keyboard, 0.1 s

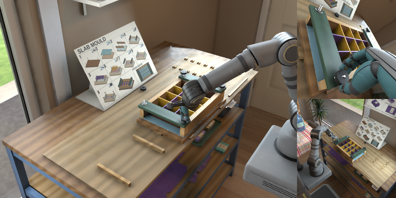R 134 763 1001, 0 100 0, 2 0 100, 22, tips 1 21 103, 21 54 104, 5 57 105. Base. Camera 879, 0 56 83, 100 1 0

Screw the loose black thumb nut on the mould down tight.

> z7 thumb 3 -4 0 index 0 5 0 middle 0 3 0
